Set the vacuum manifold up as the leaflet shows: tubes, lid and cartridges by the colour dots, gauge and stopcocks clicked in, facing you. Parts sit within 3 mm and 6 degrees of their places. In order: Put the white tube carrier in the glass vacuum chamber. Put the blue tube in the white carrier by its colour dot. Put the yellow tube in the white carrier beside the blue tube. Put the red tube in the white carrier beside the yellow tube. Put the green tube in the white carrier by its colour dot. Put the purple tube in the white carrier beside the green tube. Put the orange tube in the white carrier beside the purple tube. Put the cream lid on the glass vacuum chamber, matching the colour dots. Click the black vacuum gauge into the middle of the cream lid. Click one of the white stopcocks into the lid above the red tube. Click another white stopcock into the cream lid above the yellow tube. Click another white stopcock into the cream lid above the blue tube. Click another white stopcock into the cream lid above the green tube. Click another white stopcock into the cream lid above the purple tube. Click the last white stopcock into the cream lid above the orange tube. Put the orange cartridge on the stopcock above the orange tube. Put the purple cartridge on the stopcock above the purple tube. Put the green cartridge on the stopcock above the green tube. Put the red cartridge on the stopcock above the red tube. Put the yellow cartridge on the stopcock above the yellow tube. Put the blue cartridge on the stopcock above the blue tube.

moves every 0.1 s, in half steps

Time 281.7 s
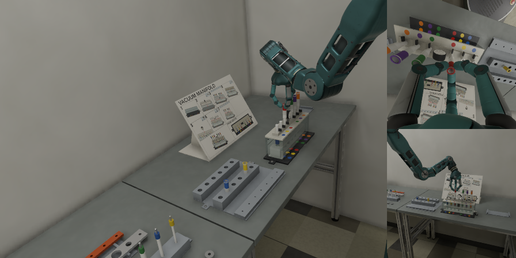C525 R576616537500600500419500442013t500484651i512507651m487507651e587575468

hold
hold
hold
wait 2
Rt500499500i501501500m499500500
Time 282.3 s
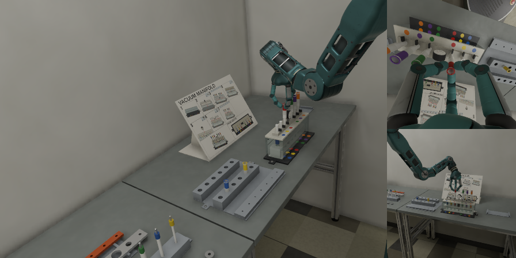C525 R576616537500600500419500442014t500484651i513507651m486508651e587575468

hold
hold
Rt500499500i503502500m498501500
Rt500498501i503502501m497502501
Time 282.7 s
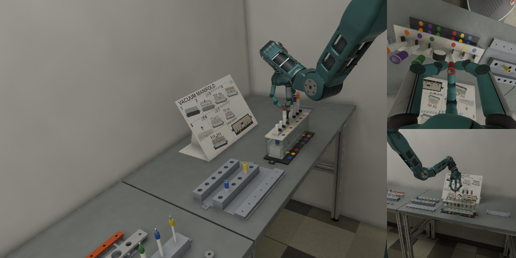C525 R576616537500600500419500442017t500482651i514508651m486508651e587575468

Rt500497501i503502501
Ri502501501
Rt500497501i503502501m497502501
hold
hold
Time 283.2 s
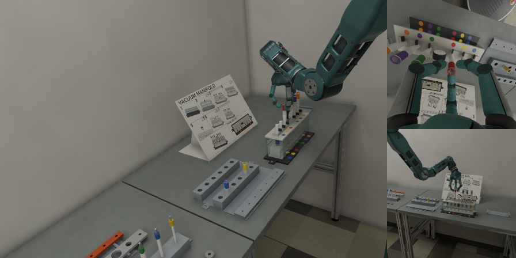C525 R576616537500600500419500442026t500478652i518511652m481511653e587575468

Rt500499500
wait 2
R500490500
R500476498
R497458496
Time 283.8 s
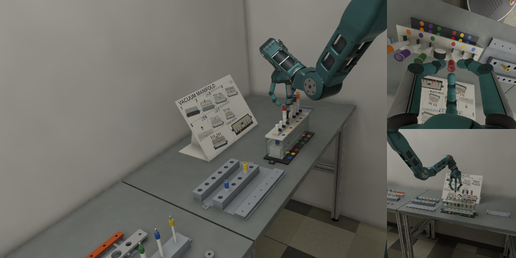C525 R576613537500600500419500442027t500478652i519511652m481511653e587575468

R491450491500496500500
R474464474500488500500
R454490452500480498500
R440518436500472498500
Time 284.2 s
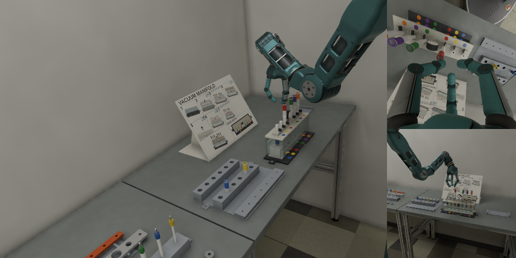C525 R571607532500600500424500435027t500478652i519511652m481511653e584576466

R433534429500468500500
R433544429500468500500
R433548431500470500500
R433552431498470500500
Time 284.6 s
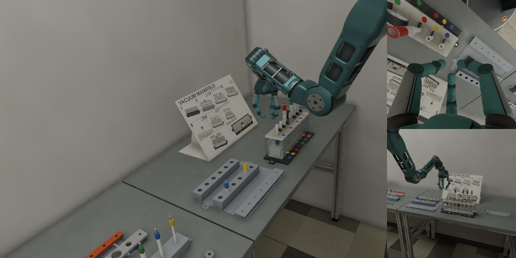C525 R554617515501600501443501418027t500478652i519511652m481511653e583581453

R433554431498470500500
R433554433500470502500
R435554433500470502500
R437554433500470500500
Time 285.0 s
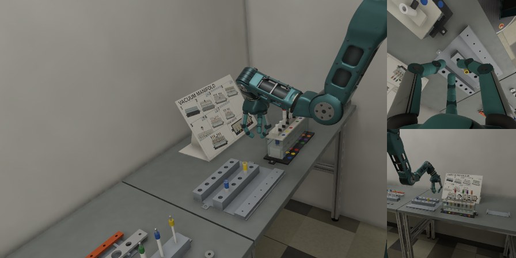C525 R540629501501600501463501407027t500478652i519511652m481511653e583584444

R435554433500470500500
R438556437498472502500
R445558442498476502500
R462558459500482502500
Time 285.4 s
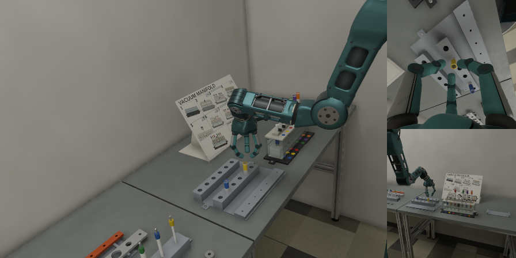C525 R527641488501600501481501402027t500478652i519511652m481511653e582585439

R479554479500490502500
R493540493
R498526498
R500514500
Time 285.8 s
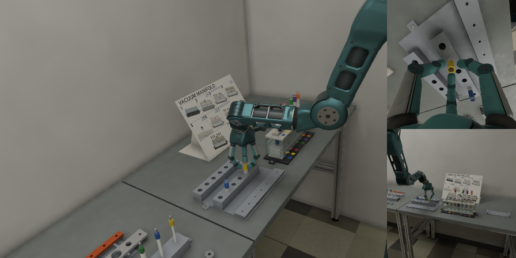C525 R526649486500600501484501401027t500478652i519511652m481511653e581584438

R502506500
R500502502
hold
R500500500
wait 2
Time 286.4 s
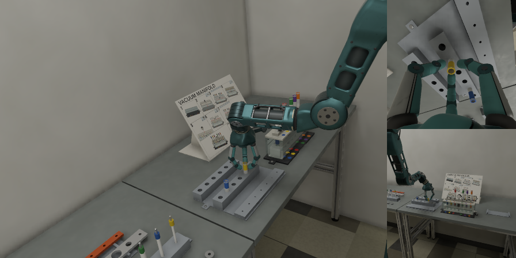C525 R526649486500600501484501401027t500478652i519511652m481511653e581584438

hold
R502498500498498500500
R502496502t500503500i498499500m503498500
Rt500508500i493496500m508496500
Rt500505500i497498500m504498500
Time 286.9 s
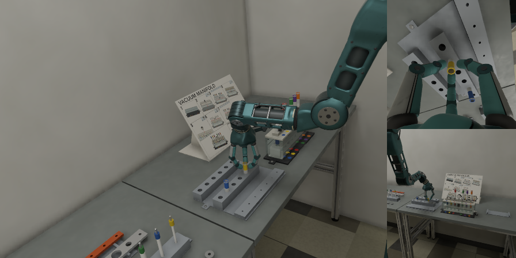C525 R526649487500600500485500401022t500481652i517510653m483510653e581585438

Rt500505498i493496497m506496497
Rt500502500i498499500m502499500
Rt500504500i497498500m504498500
Rt500501499i498499499m502499499
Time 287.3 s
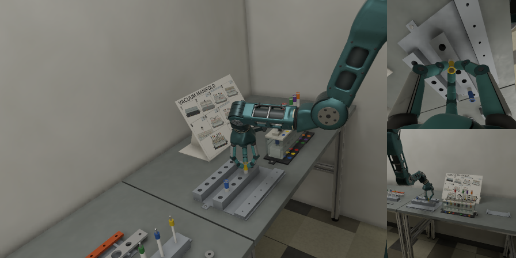C525 R526649487500600500485500401013t500485652i513508652m487507653e581584438

Rt500505497i492495495m509495495
Rt500510494i486492491m514492491
Ri486492491m514492491
R500498500i487492492
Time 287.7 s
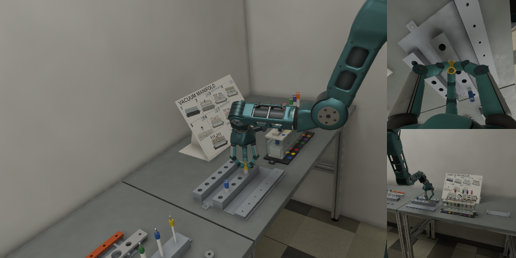C525 R526649487500600500485500401010t500486651i512507651m489506651e581584438

R500488500t500510495
R500474500m512493493
R500450500
R502428500
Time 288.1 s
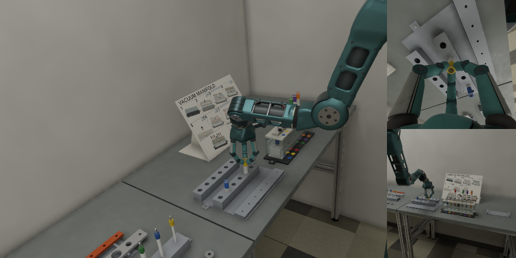C525 R526643487500600500485500401010t500486651i512507651m489506651e582585438

R507420505
R514424514500498498500
R534434535500494498500
R553440557500490500500
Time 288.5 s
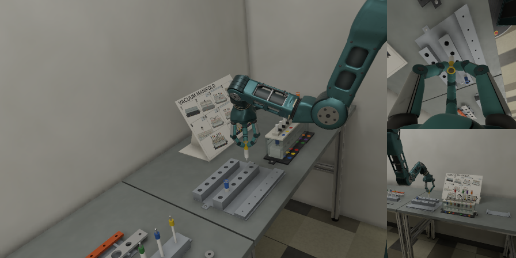C525 R530627490500600500487500401010t500486651i512507651m489506651e582585439

R567446569500488500500
R572448572500488500500
R572450572500488498500
R572452572500488498500
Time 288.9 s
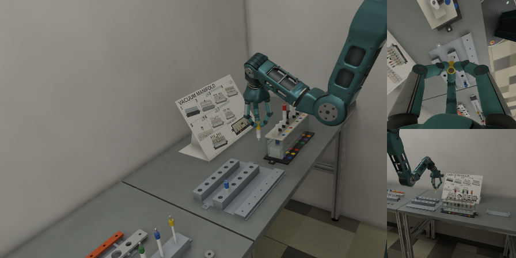C525 R545616505500600500495500400010t500486651i512507651m489506651e586585444

R572454574500488500500
R574456574502488500500
R574462576502488500500i488492493
R572472572500488500500i488492493
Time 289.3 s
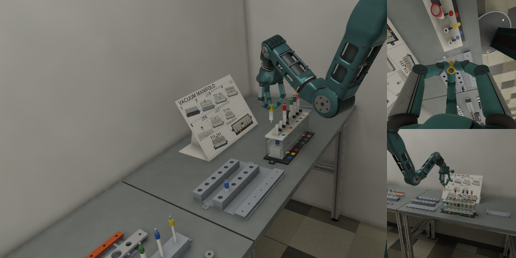C525 R560606520500600500504500400010t500486651i512507651m489506651e589583453

R560494562500490500500i488492493
R543516544500492500500i488491493
R524526523i488491493
R507522507i488491493m511493493
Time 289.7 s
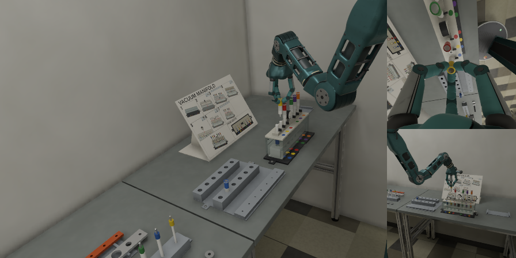C525 R570608530500600499510499401010t500486651i512507651m489506651e592581458

R500516498i488491493m511492493
R500510498502500500500i488491493m511492493
R500504500t500511495i488491493m511492493
Ri488491492m511492493
